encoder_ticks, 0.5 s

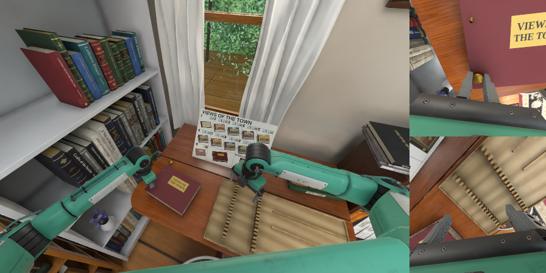R joints 41 49 -62 129 -121 98 -53, 411 -178 184, 1 1 -100, -84 -54 -1, 110. L joints 34 37 -53 100 48 -94 -5, 531 236 66, -1 0 -100, -78 -62 0, 21. Torso joints 737. Base. Head -6 45. Camera 137 20 774, 70 -9 -71, -10 -99 2
2516,2602,1346,3512,674,3160,1442,110,2436,2466,1445,3180,2589,977,1996,21,737,0,0,2048,1980,2561

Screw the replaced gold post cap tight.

2516,2603,1346,3512,674,3160,1442,110,2377,2424,1540,3181,2531,927,2410,34,737,0,0,2048,1979,2563
